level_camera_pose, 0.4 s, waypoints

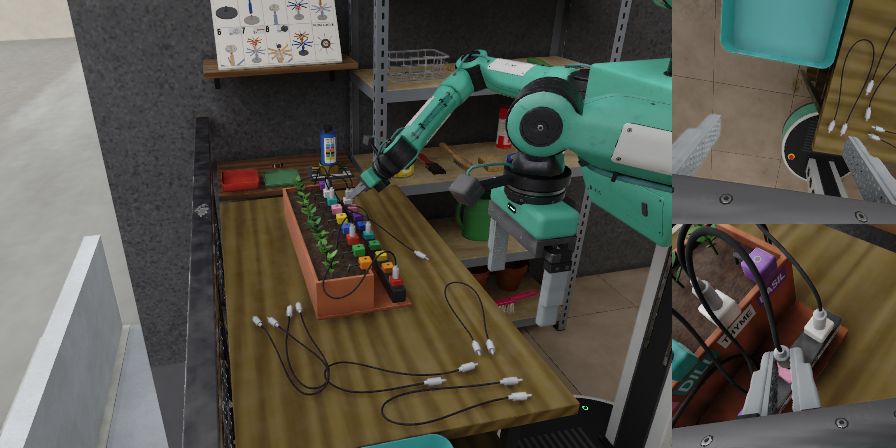R 41 644 1485, -59 71 38, 54 0 84, 12. L 213 368 557, 0 100 0, -20 0 98, 110. Base. Camera 1569, -1 45 89, 100 2 0
R510661621441571538554500584012 L553592389500600500480500598110 B500500500

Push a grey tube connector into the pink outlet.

R510663621441572538554500584000
